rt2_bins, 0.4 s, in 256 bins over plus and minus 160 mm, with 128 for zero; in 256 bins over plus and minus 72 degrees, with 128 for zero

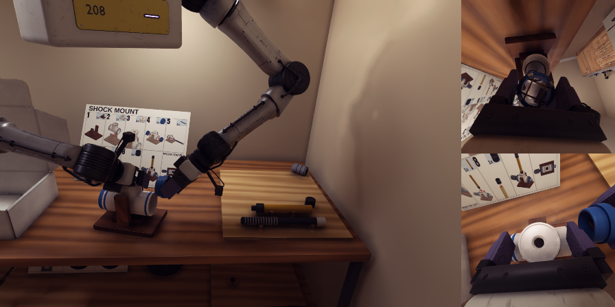R 3 11 147, -40 65 -64, 85 53 0, 93. L 101 89 124, -40 -56 -72, 50 -79 34, 66. Base. Camera 658 -336 539, -58 71 -39, 76 65 6

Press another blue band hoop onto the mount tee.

0 128 128 128 128 128 128 120 128 128 128 128 128 128 103 128 128 128
